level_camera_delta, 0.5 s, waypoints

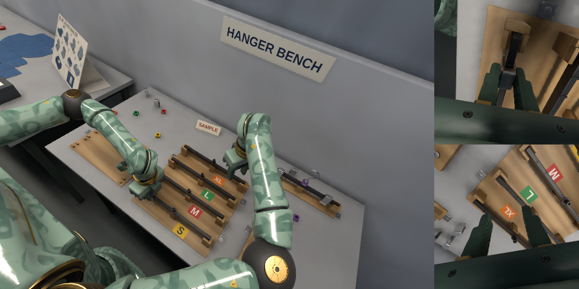R 139 540 338, 0 100 -1, -89 0 -46, 42. L -145 687 316, 0 100 0, 54 0 84, 20. Base. Camera 751, 11 76 64, 99 -14 0

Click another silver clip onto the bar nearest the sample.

R500499500 L500491500500500500516 B500500500
